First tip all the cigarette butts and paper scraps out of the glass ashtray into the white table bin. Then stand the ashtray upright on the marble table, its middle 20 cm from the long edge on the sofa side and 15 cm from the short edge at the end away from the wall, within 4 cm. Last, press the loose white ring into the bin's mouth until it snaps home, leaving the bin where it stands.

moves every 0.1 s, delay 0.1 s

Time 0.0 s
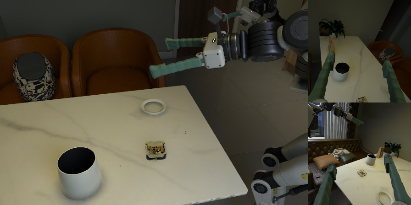C534 R595597546443507418421465551124e695636632 L506573413410529531529487595124e622572334

hold
L500507503499502499500
L500517508497505498500
L499531514494509497500
L499543520492513495500
L499550522491515494500
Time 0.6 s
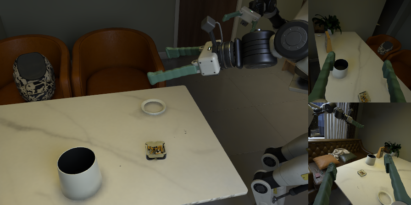C534 R595597546443507418421465551124e695636632 L506583417414535538538492592124e621573334

L499552523490516494500e484508499
L500551523490516495500e478506502
L500551523491515494500e475503502
L500551522491515494500
L500552522490515494500
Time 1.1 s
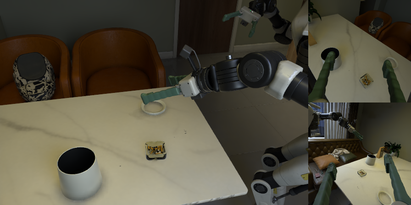C534 R595597546443507418421465551124e695636632 L505611430432551553563502578124e611577334

L500551522490515494500
L500551522490515494500
L500551522491516494500e458505512
L500551522491515494500e457509514
L500550522490515495500
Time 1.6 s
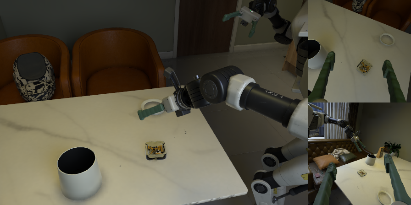C534 R595597546443507418421465551124e695636632 L505639442456567559583506555124e591577339

L500551522490515494500
L500550522490515494500
L500551521490515495500
L500551521490515495500
L501550521490515494500
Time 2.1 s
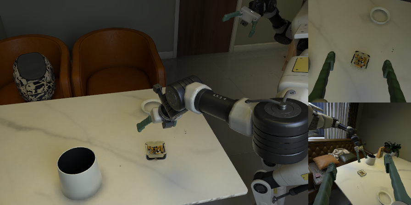C534 R595597546443507418421465551124e695636632 L505667454480581555596505527124e566583352

L500543518491513495500
L500533514493510497500
L500519508496505498500
L500507502
hold
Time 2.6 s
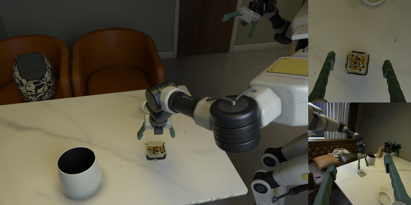C534 R595597546443507418421465551124e695636632 L505685462496588547600499509124e549592368

L500499499500500501500
hold
L500500500500500500495
L500506502
L499516503500500500488e495503506
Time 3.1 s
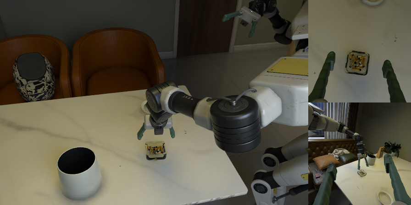C534 R595597546443507418421465551124e695636632 L505685462496588547600500509120e549592368

L498527505
L498536508
L499536508
L499529507
L499519505
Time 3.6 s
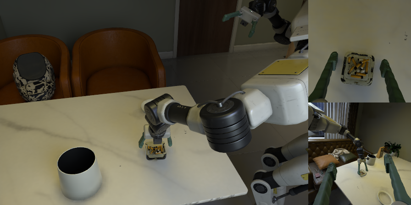C534 R595597546443507418421465551124e695636633 L504701465496588547600500509111e545597373

L500512503
L500506503
L500503501
hold
L500500499500500500460
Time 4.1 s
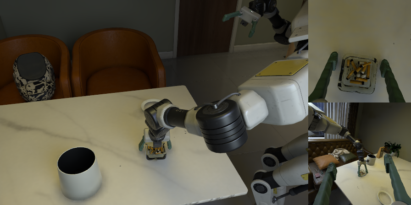C534 R595597546443507418421465551124e695636633 L504706467496588547600500509111e544600376

L500500500500500500460
L500500500499500500460
hold
L500500500500500500467
hold
hold
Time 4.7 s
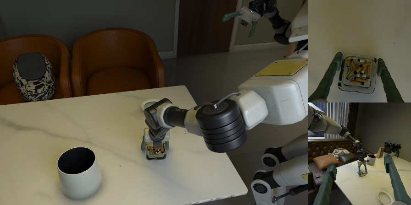C534 R595597546443507418421465551124e695636633 L504706466496588546600500509089e544600376

hold
hold
hold
hold
hold
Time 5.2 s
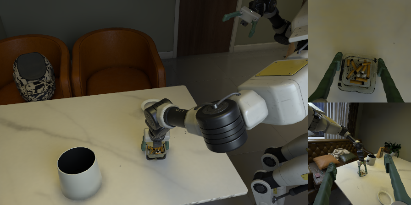C534 R595597546443507418421465551124e695636633 L504706466496588546600500509088e544600376

hold
L499492499
L498482498
L495469498
L495462497
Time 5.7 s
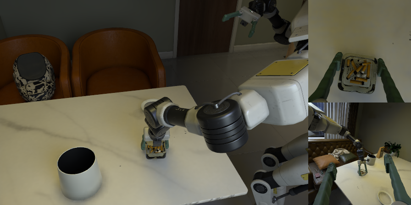C534 R595597546443507418421465551124e695636633 L504703466496588547600500509088e545599375

L496465497500501500500
L497475499
L498488499
hold
L500499500
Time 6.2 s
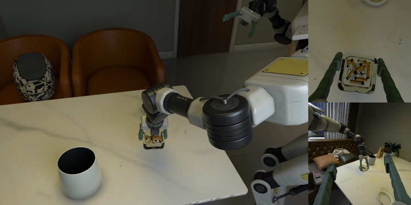C534 R595597546443507418421465551124e695636633 L502689465496588547600500508088e546594372

hold
hold
hold
hold
hold
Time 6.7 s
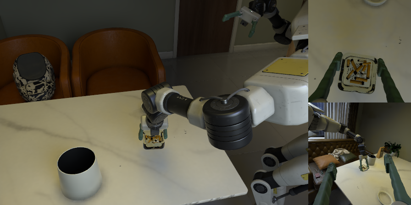C534 R595597546443507418421465551124e695636633 L502689465496588547600500508088e546594372

hold
hold
hold
hold
hold
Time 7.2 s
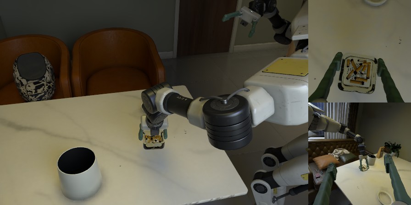C534 R595597546443507418421465551124e695636633 L502689465496588547600500508088e546594372

L499497499500499500500
L492492495500497499500
L484484490499493498500
L473476484499489498500e500489498
L466470479499487497500e501487498
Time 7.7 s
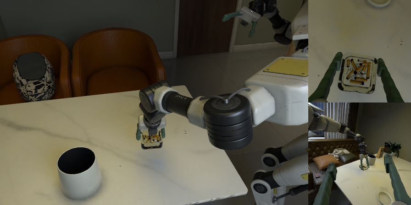C534 R595597546443507418421465551124e695636633 L498685463495588547599498514088e546593371

L463467476499485496500e500489500
L463467476499484496500e497490503
L464473478500484496500e496493505
L467478480500483495500e495493507
L472487483501482494500
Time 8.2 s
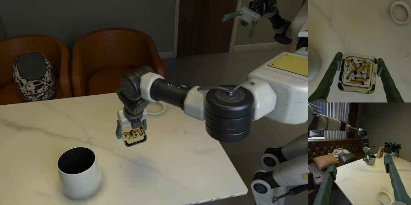C534 R595597546443507418421465551124e695636632 L479669450489589544591492540088e545587372

L476493486502481495500
L479497487502482495500
L480498487502482494500
L479497487503482494500
L479497487502482495500
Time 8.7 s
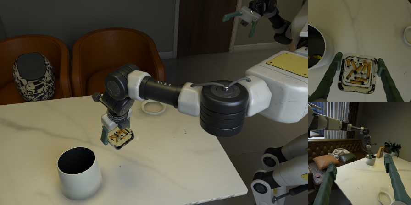C534 R595597546443507418421465551124e695636632 L465666442484589543571480568088e542586376

L479497487502482495500
L480497487502482494500
L480497487503482494500
L479497488503482494500
L479498487502482494500
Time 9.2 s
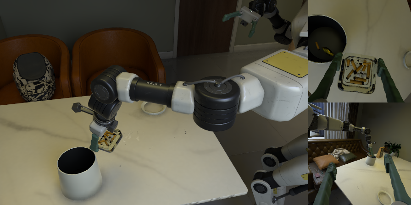C534 R595597546443507418421465551124e695636632 L454665435479589542541469586088e539587381

L480497487502482494500
L480497487502482495500
L480497487502482495500
L482497489503482494500
L485498492504482494500
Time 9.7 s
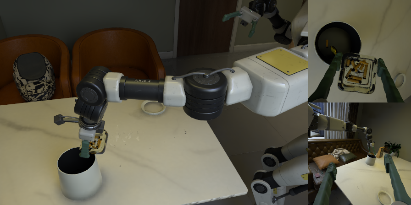C534 R595597546443507418421465551124e695636632 L442664428476589539506462592088e533586392

L488499496504483495500
L492498498505483495500
L494498500506483495500
L496499500507483495500
L496499502507483495500
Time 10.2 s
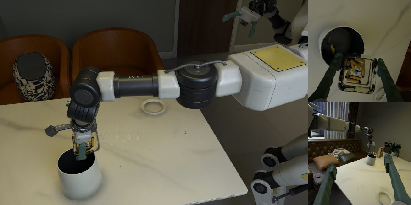C534 R595597546443507418421465551124e695636632 L436664426472588538472454584088e530586401

L496499501507483495500
L496498501507483496500
L497498501508483496500
L497498501508483496500
L497499500509484495500
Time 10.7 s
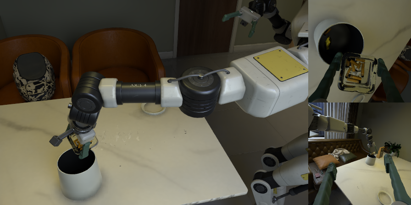C534 R595597546443507418421465551124e695636632 L434664427467585540443448564088e532590396

L496499500510484496500
L496499499510484497500
L497499498510485497500
L497498498511485497500
L497499499511484497500
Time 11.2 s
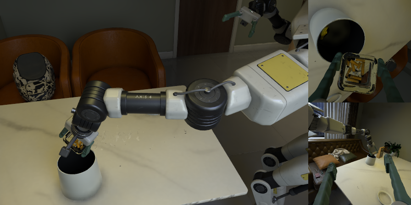C534 R595597546443507418421465551124e695636632 L431664426460581543424444533088e535595390

L497499499511485497500
L497499498511485497500
L498500498512486497500
L499501498513486498500
L498500498514486498500
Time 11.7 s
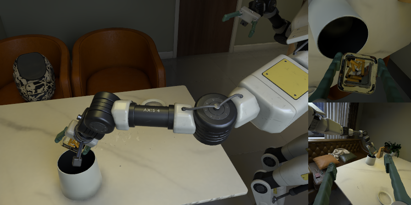C534 R595597546443507418421465551124e695636632 L430665426451574546416446498088e541601382

L498500498514487498500
L499501497514487499500
L499501498514488499500e517509484
L499500498515488500500
L499499497516489500500
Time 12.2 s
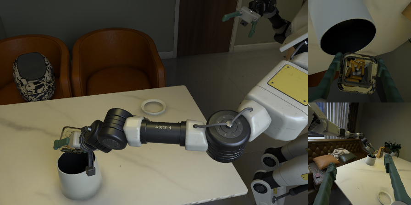C534 R595597546443507418421465551124e695636632 L429666424441563551419454463088e548608374

L500501498516490501500
L500500497516490502500
L501501498517491502500
L501501498517492503500
L501501498517492505500
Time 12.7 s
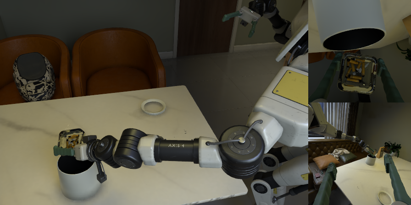C534 R595597546443507418421465551124e695636632 L428666423430546555430468436088e557615367

L501501497517493506500
L501502496517494507500
L501501496516495509500
L502501496516496510500
L502499497515497511500
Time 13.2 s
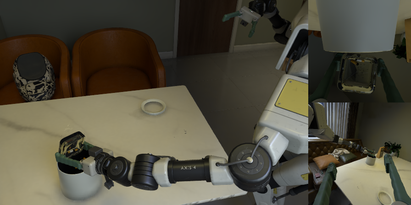C534 R595597546443507418421465551124e695636632 L429667421419519556441484421088e565630368

L502498497514497512500
L502498498512498510500
L502499499508499507500
L501498500504499504500
hold
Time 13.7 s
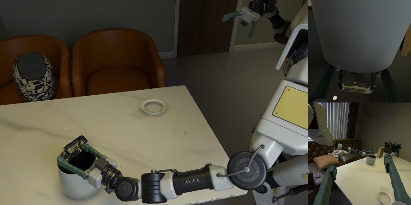C534 R595597546443507418421465551124e695636632 L430667420416491554447493416088e568643378

hold
hold
hold
hold
L500499500
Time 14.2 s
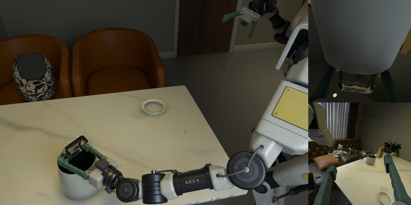C534 R595597546443507418421465551124e695636632 L430667420416489553447494415088e569644379

hold
hold
hold
L503498501496500499500
L506496502492501498500
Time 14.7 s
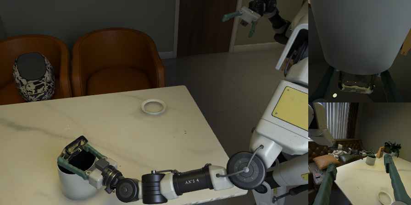C534 R595597546443507418421465551124e695636632 L430667420416489553447494415088e568644379

L510493504487502497500
L513492504484503497500e506471467
L515492505482503497500
L515493505482504496500
L514493505482504496500
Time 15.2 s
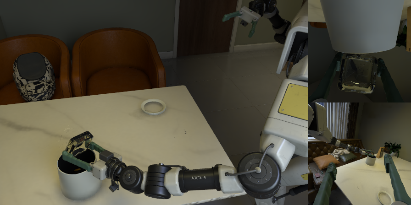C534 R595597546443507418421465551124e695636632 L435665421418508556444476421088e572633365

L514493504482503497500
L515493504482503497500
L515493504482503496500
L514492504482503496500
L514493504483503496500
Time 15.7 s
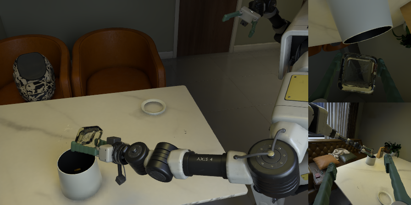C534 R595597546443507418421465551124e695636632 L443661424422533553437455436088e570611354

L513494504486504497500
L511496503488504498500
L510497503489503498500e486454505
L514499505488504499500e482442513
L519500506485507499500e485448513
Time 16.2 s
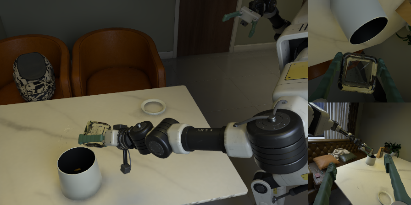C534 R595597546443507418421465551124e695636632 L450659426427550547431443454088e565587352

L523502506484509499500
L525504507485510500500
L527507507486512501500
L527509508487513501500
L527509509487513501500
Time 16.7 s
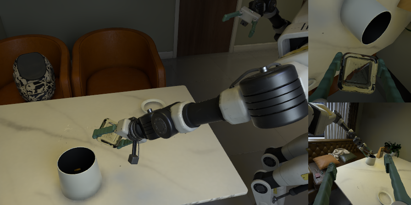C534 R595597546443507418421465551124e695636632 L462662429435563542426434485088e560566358

L528510509487513501500
L528510509487514502500
L528509509488514501500
L528509509488513501500e494484512
L528509509487513501500e493486513
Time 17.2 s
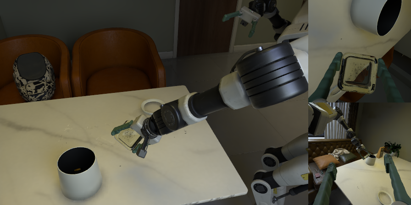C534 R595597546443507418421465551124e695636632 L477667434443572541429432520088e558557362

L528510509487514501500e493489512
L528509509488514501500e493490512
L528509507488513502500e492491514
L528510508487513502500
L528509509487513501500
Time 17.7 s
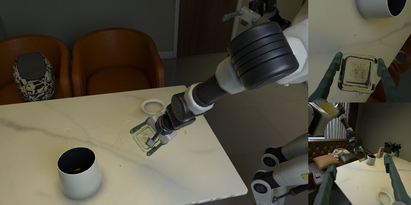C534 R595597546443507418421465551124e695636632 L493673439450579535441439553088e554551369

L528509508487513501500
L528509508488514501500
L528509508488514501500
L527510508488513501500
L527511508488513501500
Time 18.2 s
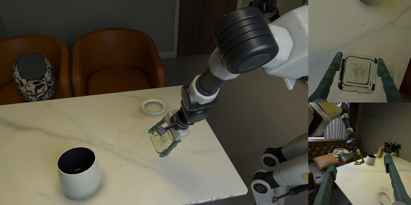C534 R595597546443507418421465551124e695636632 L508679443455585527460454579088e547548379

L526511508488514502500e483499533
L524512507489515502500e484503532
L522514507491516502500
L521515506492516503500
L520516506492516503500
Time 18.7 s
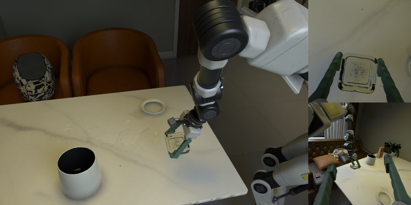C534 R595597546443507418421465551124e695636632 L521686447458589519486472595088e538549395

L520516506492517503500
L520516506492517503500
L520516506492516503500
L519517506492516503500e492529506
L519517506493516503500
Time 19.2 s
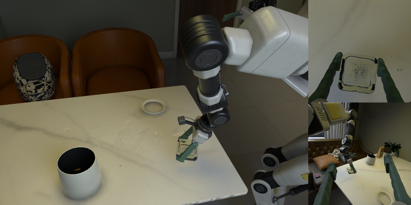C534 R595597546443507418421465551124e695636632 L532695451458589519518488598088e532560404

L516517504494514503500
L512517504495510502500
L507514503497506501500
L503509501499502500520
L501505500
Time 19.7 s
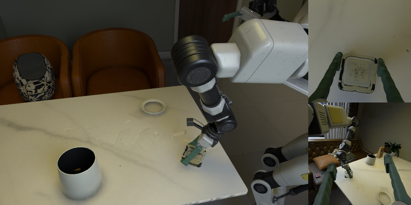C534 R595597546443507418421465551124e695636632 L539705453457588518539500592088e528574408

hold
L500500500500500500500
hold
hold
hold
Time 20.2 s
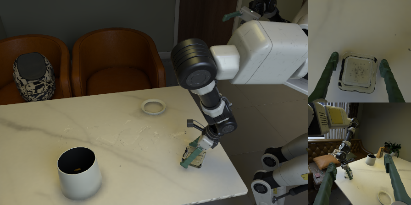C534 R595597546443507418421465551124e695636632 L539706453457588518539500592108e528575408

hold
L501490499
L502479499500500500497
L503467499500502500500
L503461498499504500486
L500466499499509499500
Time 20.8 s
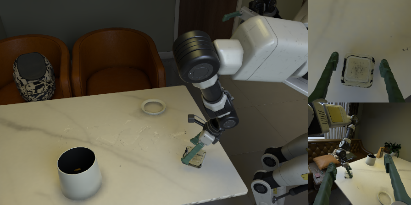C534 R595597546443507418421465551124e695636632 L540698453457588519540500591108e530567405

L498476502498513498482
L497483503498515498500
L496486503498516498483e516482476
L496486504499517498500e517483477
L496486504499517498484e516483482
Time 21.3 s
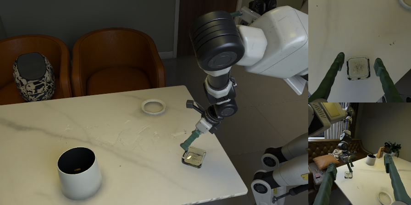C534 R595597546443507418421465551124e695636632 L539684454465590526561501579074e538553392

L496486503498516498500e514484486
L496486503498515498489e512484491
L497488502499512499500e510487494
L498492501499509499500e507491497
L499496501
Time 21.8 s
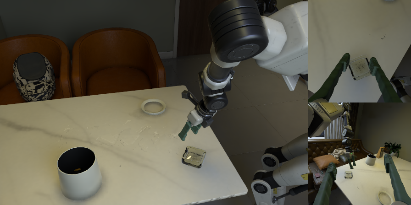C534 R595597546443507418421465551124e695636632 L537677455477592532581500559051e546544384

L499499501500501500500
hold
hold
hold
L499499499
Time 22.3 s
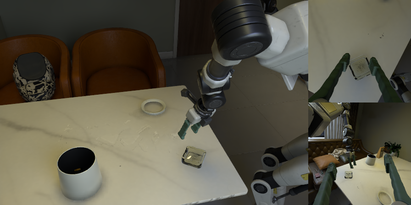C534 R595597546443507418421465551124e695636632 L537676456478592533583500555051e547543384

L498499498
L497499497500499501500
L495499496
L493498495500498501500e504501492
L492497493500498502500e506503489
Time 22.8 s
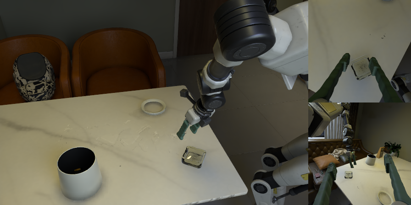C534 R595597546443507418421465551124e695636632 L535675454477592532583501556051e548543382

L491497492499498502500e506503488
L490497491499497502500e507504486
L489496490500497502500e509504485
L489496489500497502500e510505484
L489497488500496502500e511507482
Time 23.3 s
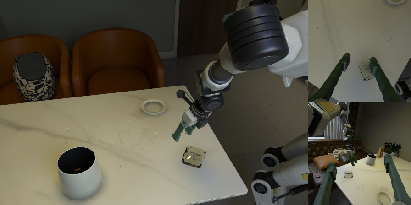C534 R595597546443507418421465551124e695636632 L530673449472591531580504560051e552545375

L489498488500496502500e511510482
L489498489500496502500e510511483
L489498490500496501500e510513483
L490499490501496501500e511515483
L492500491501496501500e511517482
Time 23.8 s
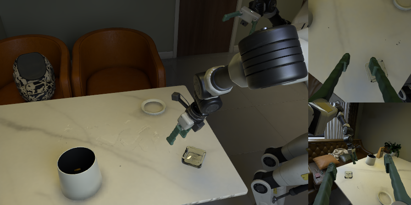C534 R595597546443507418421465551124e695636632 L524672443468590529575505566051e558551365

L493501493501497501500e510520483
L493502495501497500500e509523484
L494503497501497500500e507524487
L495503500501498500500e505525490
L497504502502499499500e505527491
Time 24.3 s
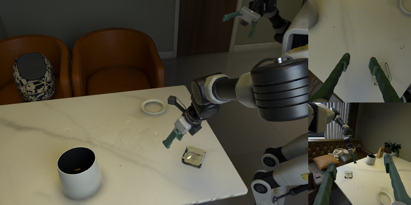C534 R595597546443507418421465551124e695636632 L520673441465589530571504570051e563562356

L498504505502499499500e504528492
L498504508502500499500e501530495
L498505511502501499500e500530497
L499505513502501499500e498529499
L500505515502502499500
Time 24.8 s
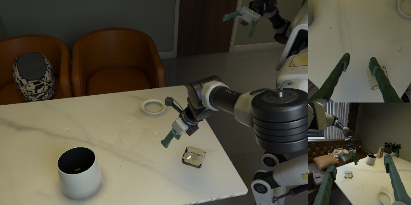C534 R595597546443507418421465551124e695636632 L519675445467588533571500570051e565577352

L500503518502503499500
L500502520501503499500e492528507
L501502520501504499500e492526509
L501501524501505499500e489526512
L502502524501505499500e489523512
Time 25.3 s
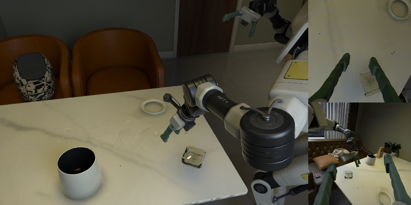C534 R595597546443507418421465551124e695636632 L519677455472588538576496565051e562591355

L500499523501505500500e489518513
L501498522501505500500e489517514
L502497521500505500500e488515515
L502497520500505500500e489512514
L501496519500505500500e489510515
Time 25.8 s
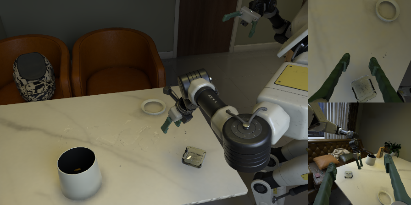C534 R595597546443507418421465551124e695636632 L520676467476588542581495558051e556602363

L501496518500505501500e489508516
L501496517500505501500
L501496515500505501500
L501496514500504501500
L501496511499503501500e492502511
